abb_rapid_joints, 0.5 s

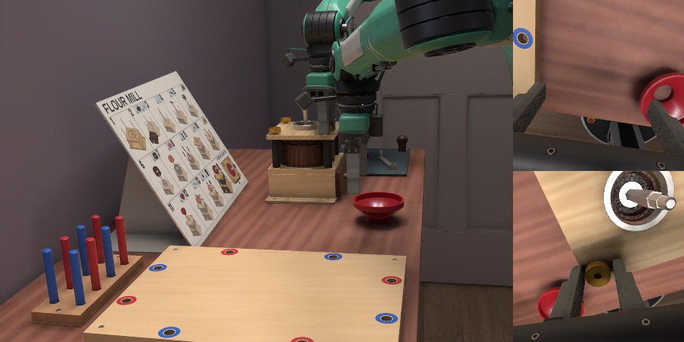R joints 102 18 -108 104 -82 74 -86, 517 -6 964, -1 0 -100, -19 -98 0, 32. L joints 99 59 -112 130 -96 76 -109, 428 249 925, 0 0 -100, -1 -100 0, 110. Torso joints 638. Base. Camera 317 1379 1253, 24 -93 -26, -97 -24 -6
T_ROB_R: MoveAbsJ [102.0,18.3,-107.6,103.8,-81.7,74.3,-86.4], vmax, fine, tool0;
T_ROB_R: g_MoveTo 31.6;
T_ROB_L: MoveAbsJ [99.3,58.6,-112.4,130.4,-95.7,75.9,-109.1], vmax, fine, tool0;
T_ROB_L: g_MoveTo 110.0;
Set_torso [638.3];
Set_base [0.0,0.0,0.0];

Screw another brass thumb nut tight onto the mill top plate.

T_ROB_R: MoveAbsJ [100.1,19.1,-105.1,104.1,-83.6,76.3,-149.1], vmax, fine, tool0;
T_ROB_L: MoveAbsJ [99.5,58.6,-112.3,130.4,-95.5,76.1,-109.1], vmax, fine, tool0;
Set_torso [637.1];
Set_base [0.1,0.0,0.0];
